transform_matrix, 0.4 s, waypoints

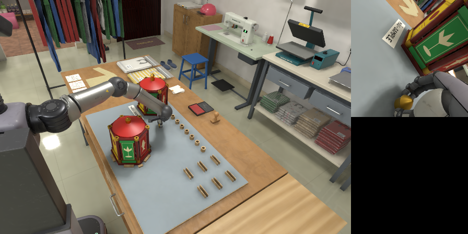R 313 -629 27, 0 0 -100, 99 -10 0, 20, tips 13 23 105, 20 56 105, 5 56 105, -8 34 55. Base. Camera -678 -356 931, 73 -27 -63, -31 -95 5
matrix: 0.103 0.995 0.000 0.313 0.995 -0.103 -0.005 -0.629 -0.005 0.001 -1.000 0.027; gripper: 0.020; thumb: 0.013 0.023 0.105; index: 0.020 0.056 0.105; middle: 0.005 0.056 0.105; ring: -0.008 0.034 0.055
base: 0.000 0.000 0.000

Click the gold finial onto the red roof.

matrix: 0.089 0.996 0.000 0.312 0.996 -0.089 0.002 -0.629 0.002 0.000 -1.000 0.028; gripper: 0.003; thumb: 0.013 0.025 0.105; index: 0.020 0.054 0.106; middle: 0.006 0.055 0.105; ring: -0.009 0.034 0.055
base: 0.001 0.000 -0.001
